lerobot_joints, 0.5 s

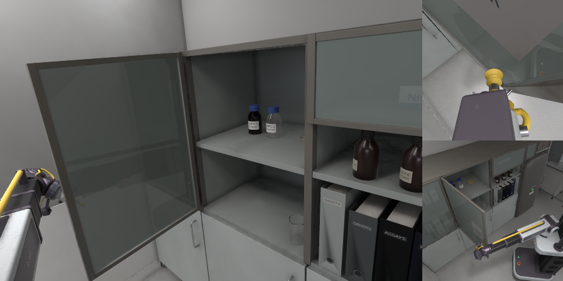R joints -30 88 112 116 -49 -108 93, 677 201 1042, 7 -78 -62, -95 -24 20, 40. Torso joints 692. Camera -153 -324 1504, 95 6 -30, 3 -99 -9
{"j1.pos": -29.8, "j2.pos": 87.5, "j3.pos": 111.8, "j4.pos": 116.4, "j5.pos": -48.6, "j6.pos": -107.6, "j7.pos": 93.4, "grip.pos": 100, "t1.pos": 691.5}

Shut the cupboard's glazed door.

{"j1.pos": -27.5, "j2.pos": 87.2, "j3.pos": 82.9, "j4.pos": 87.5, "j5.pos": -48.8, "j6.pos": -106.6, "j7.pos": 92.9, "grip.pos": 100, "t1.pos": 691.5}
